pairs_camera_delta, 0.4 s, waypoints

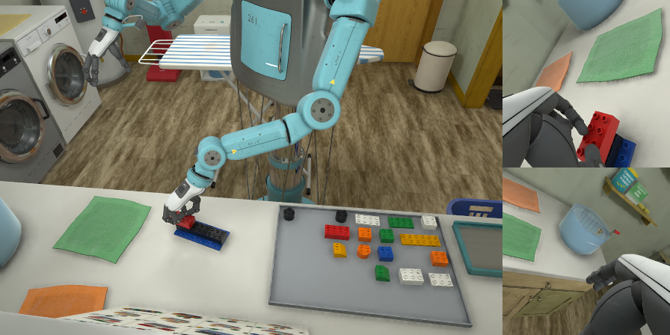R -434 -285 1090, 4 73 68, -73 49 -48, 96, tips 15 -12 123, 21 106 124, 4 106 125. L -182 142 961, 5 73 68, 82 -41 39, 9, tips 19 -30 107, 18 -63 109, 7 -45 62. Base. Camera 794, -5 -73 -68

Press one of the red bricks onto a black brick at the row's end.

R: position x=+0 y=+0 z=+0 | L: position x=+4 y=+9 z=+9 rotation rx=+0.0 ry=+0.0 rz=-0.1 grip=-9 thumb thumb_x=-2 thumb_y=-7 thumb_z=-3 index index_x=+2 index_y=+9 index_z=-5 middle middle_x=+0 middle_y=+1 middle_z=+1 | base forward=+0 left=+0 turn_left=+0.0
